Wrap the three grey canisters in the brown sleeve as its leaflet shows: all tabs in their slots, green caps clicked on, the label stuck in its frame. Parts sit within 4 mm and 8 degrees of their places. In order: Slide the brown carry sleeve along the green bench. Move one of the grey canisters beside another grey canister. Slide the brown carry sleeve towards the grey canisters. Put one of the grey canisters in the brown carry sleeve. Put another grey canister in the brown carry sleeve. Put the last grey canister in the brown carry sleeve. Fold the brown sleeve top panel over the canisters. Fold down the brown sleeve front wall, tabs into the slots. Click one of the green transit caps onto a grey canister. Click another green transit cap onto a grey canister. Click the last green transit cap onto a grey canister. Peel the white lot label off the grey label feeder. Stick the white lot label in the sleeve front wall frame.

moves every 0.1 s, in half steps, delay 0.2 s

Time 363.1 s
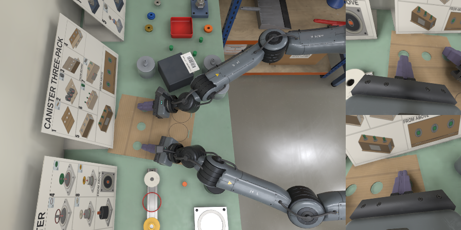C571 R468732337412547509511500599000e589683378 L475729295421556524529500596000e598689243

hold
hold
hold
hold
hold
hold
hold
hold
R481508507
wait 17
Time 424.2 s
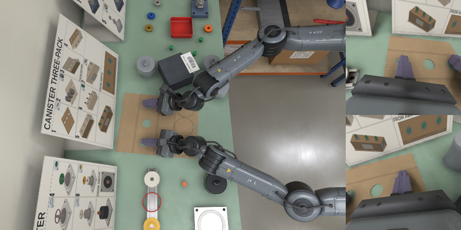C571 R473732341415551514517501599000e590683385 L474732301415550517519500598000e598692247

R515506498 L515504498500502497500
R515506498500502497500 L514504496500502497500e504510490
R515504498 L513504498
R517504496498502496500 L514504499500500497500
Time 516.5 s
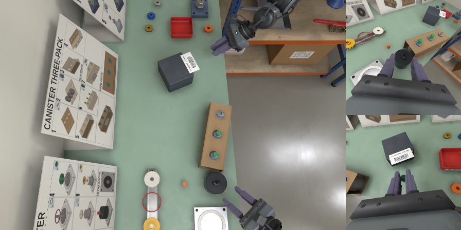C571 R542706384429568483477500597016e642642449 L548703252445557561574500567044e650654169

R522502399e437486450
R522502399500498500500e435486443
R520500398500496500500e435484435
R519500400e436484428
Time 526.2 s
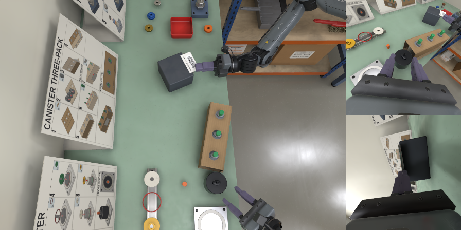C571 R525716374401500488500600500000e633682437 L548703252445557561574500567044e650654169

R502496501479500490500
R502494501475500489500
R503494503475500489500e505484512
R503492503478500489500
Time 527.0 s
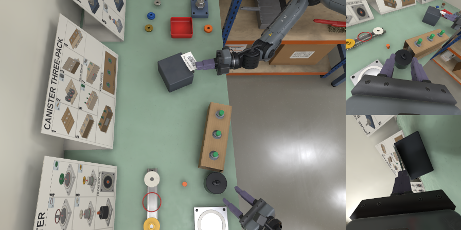C571 R525714375401509487512596475000e636678440 L548703252445557561574500567044e650654169

R500492503484500494500
R499490504487500494500
R499484504491500495500
R498480506493500496500
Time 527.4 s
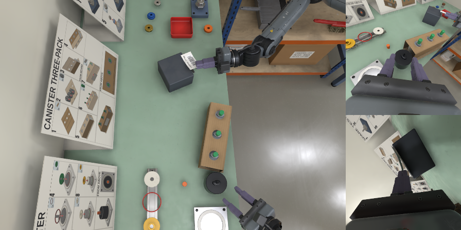C571 R525712375402512486517592464000e637677442 L548703252445557561574500567044e650654169

R498478506494500498500
R499484504
hold
hold
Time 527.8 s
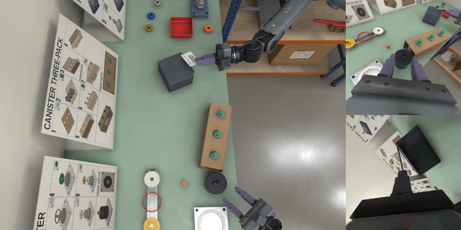C571 R524708376402514485519589459000e639674444 L548703252445557561574500567044e650654169

hold
R508486485505496507500 L496494526506502490500
R515468468510494516500 L491486553514504481497
R521456457513490522500 L488480572518506476500
R525450450514488526500 L488476577519506472500
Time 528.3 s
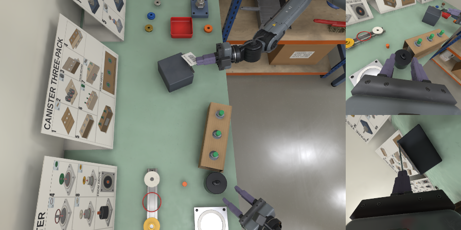C571 R525707375402512484518590460000e639674444 L548703254447558562574496567044e648657169

R528448447516488527500e488506489 L490476581519508469500
R528450447516490527500e484502488 L488476580521508470495
R529448448516490527500 L487474582522506469500
R530450447516488527500 L488474580522506469500
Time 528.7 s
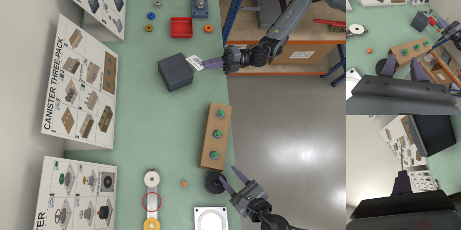C571 R531696365403497477504596472000e637676442 L546698270462557573574471561041e632669177

R528450450516488527500 L488474580521508470500
R525454453514490526500 L488476580521508470497
R521464460511492521500 L488474580521506470500
R517474472508494515500 L487472579521506470500
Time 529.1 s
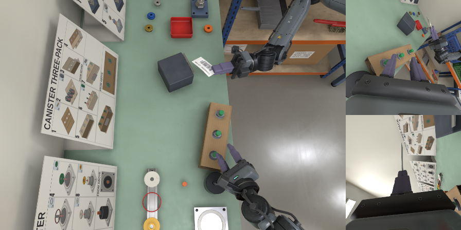C571 R537685353407481467486598484000e634677440 L543692288479551583567446550038e617675189

R509486487505496507500 L488472580522506472500
L488472580522506472497
L487472579521508470500
L485472578521508470500
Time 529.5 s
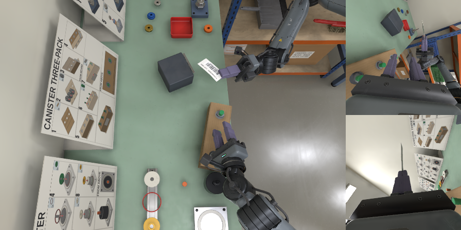C571 R540679347412473462475596489000e632677438 L540686306494540591554424536035e605679203

L487472576522506472500
L488474572521506473500
L488478559517504478500
L492484543512502484497
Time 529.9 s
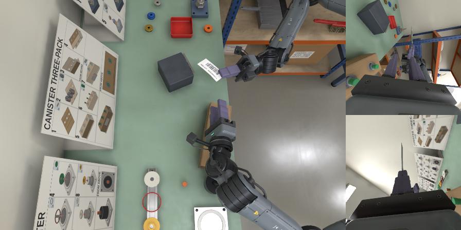C571 R540679347412473461475596489000e632677438 L538680323507525597537409520032e596680218

L497492521505502491500
L500496506
hold
hold
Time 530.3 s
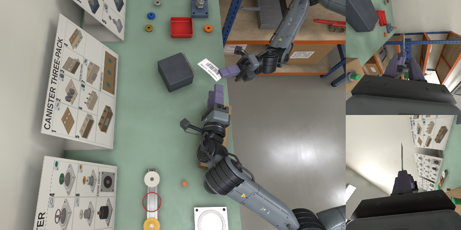C571 R540679347412473461475596489000e632677438 L536676333513514598525404511032e592680228

hold
hold
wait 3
L502504523
L504506544
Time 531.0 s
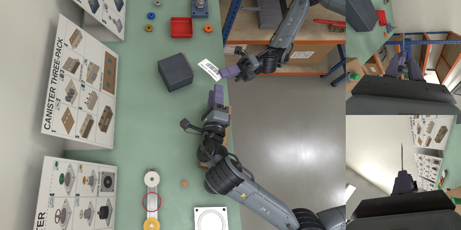C571 R540679347412473461475596489000e632677439 L536676333513515598525404511029e592680228

L506506551
L504506541
L503504524
hold
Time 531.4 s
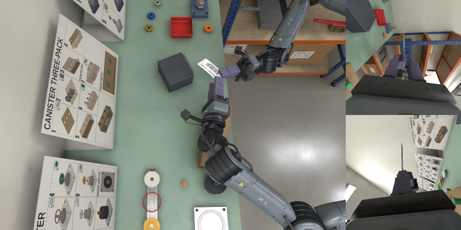C571 R540679347412473461475596489000e632677439 L537678341513515598525404511029e591681232

hold
L500500500500498500471
hold
hold
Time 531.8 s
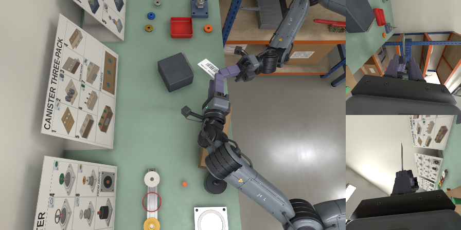C571 R540679347412473461475596489000e632677439 L537678343513515598525404511029e591681234

hold
hold
hold
hold
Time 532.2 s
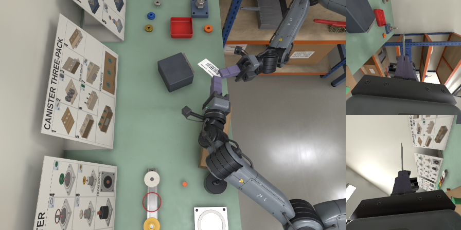C571 R540679347412473461475596489000e632677439 L537678343512515598525404511000e591682234

hold
R500500500500500500520
hold
hold
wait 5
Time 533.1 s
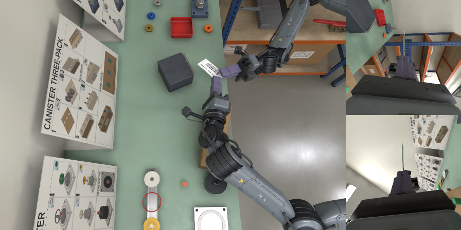C571 R540679347412473461475596489012e632677439 L537678343512515598525404512000e591682234

R516504506
R544514517502500501500e525498520
R556524515510498501500
R547526498524494503500
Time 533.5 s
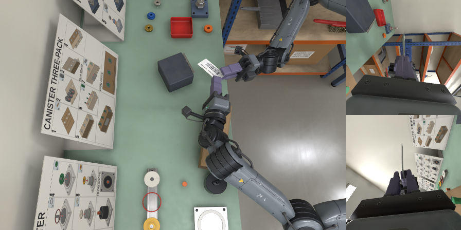C571 R541679347412473461475596489020e633677439 L537678343512515598525404511000e591682234

R529524483533492505497 L505506491496502505500
R517522475536492505500 L515514476491504513500
R515524471536492502500 L526522464486504522500
R515526473536492502500 L535530457479506527500
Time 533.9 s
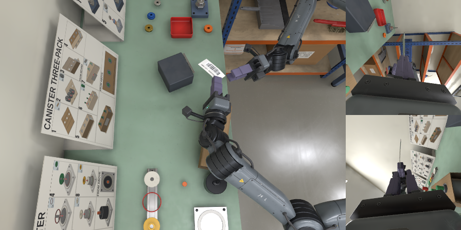C571 R551685348414478455474596504020e639675444 L538678343513516598526404512000e591681233

R515526473537490503497e499476507 L538534454478506528500
R512522474537490503500e495470506 L535532454479506530500
R512522474537492503500 L535532454478506531500
R514524475536492502500 L537530452478506531500
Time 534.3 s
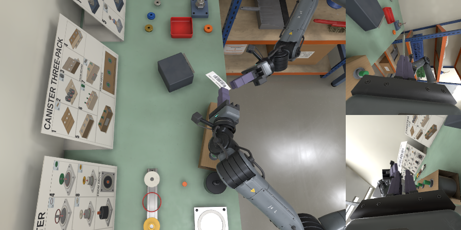C571 R555691341418492444470590531014e639669445 L546685332511533594547415525000e595680220

R517526475536492502496 L537530452478508528500
R514524475537492503500 L537532452478508528500
R514524475537492503500 L534530452479506530500
R514524475536492502500 L534530452479506530500
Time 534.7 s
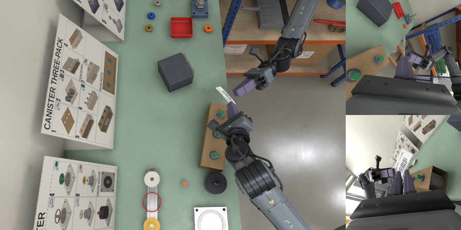C571 R558695336421505439466580550010e638667445 L553691323506548587564431533000e598678211

R515524476536492502500e481476491 L535530451478506528500
R514526478537492503500e475474486 L534530452478506528500
R514526478537492503503e473474485 L534530452478506531500
R514524478536492502500e472476481 L534530452478506531500
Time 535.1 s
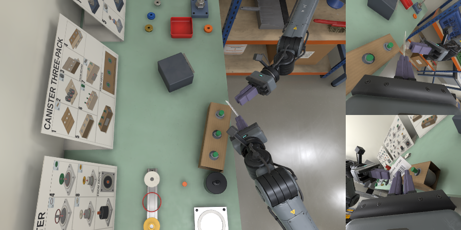C571 R561701331424520438461563568010e634662444 L560698312497562578579454540000e604675201

R515524476536492502497e469474478 L532530451478506528500e530496468
R514524478536492502500e464472474 L529530451478506528500e532496467
R513526479536492502490e463470470 L519548460480506525500
R514522478537490503500 L498570472484506521500
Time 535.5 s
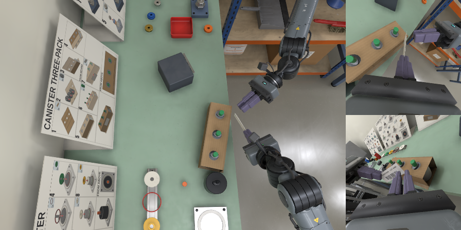C571 R564706325427535441455541579010e628657440 L567704302485572567589481541000e611673193

R514524478537492503500 L483580486491504513500
R513524482536492502500 L479566497
R512520484530494502500 L483542501
R508514488524496503500 L490516502
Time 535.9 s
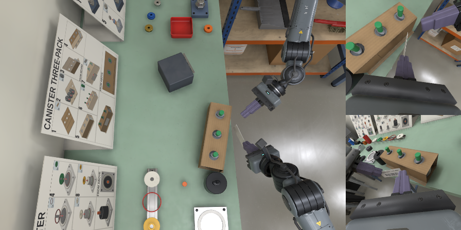C571 R567712321430549448449517584000e619651432 L568718295475577559592500539000e617676189

R505508491516496500500
hold
R500502500503500500500
hold
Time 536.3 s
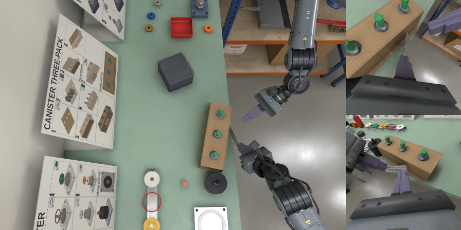C571 R569715318431557455445501584000e613646424 L566724295475577559592500539000e617678189

hold
hold
hold
hold
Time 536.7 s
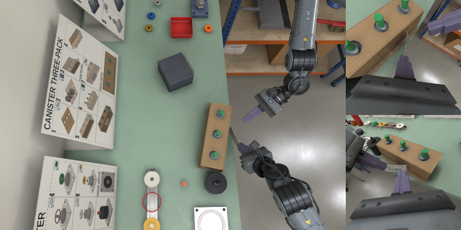C571 R569715318431557455445500584000e612646423 L566724296475576559592500539000e617678189

R487494494503490497500
R472488489507480492500
R462480488509474489500
R459478486511472488500e499464492
R454482486509472489500e496464486
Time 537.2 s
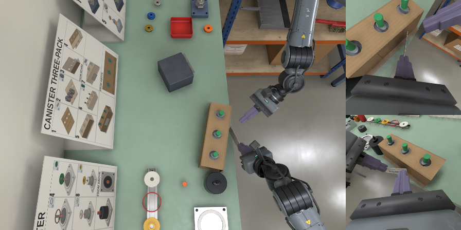C571 R565714316438561451437499578000e613643423 L566724296475576559592500539000e617678189

R451490489508474491500e492480482
R457506497505482494500e490498484
R468524504 L500502500500498500500
R483534504 L497500500500492500500
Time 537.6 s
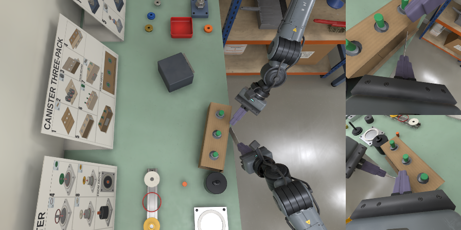C571 R554711314454569444423500563000e611637419 L565724295475576559592500539000e617678189

R496534502 L492500501500484500500
R500520500 L489500501500480500500
L489500501498480499500
L492500501498480499500
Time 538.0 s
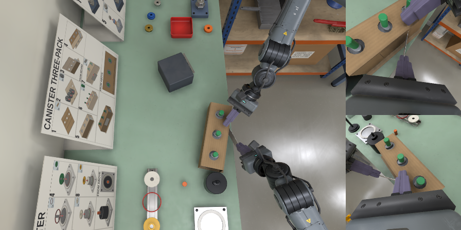C571 R551715314454568443422500563000e610640419 L564724296470576557589500547000e617679190

R504514501503500497500 L490500499500482500500
R504514501 L490500499500488500500
L489500498500494500500
L487500499500496500500
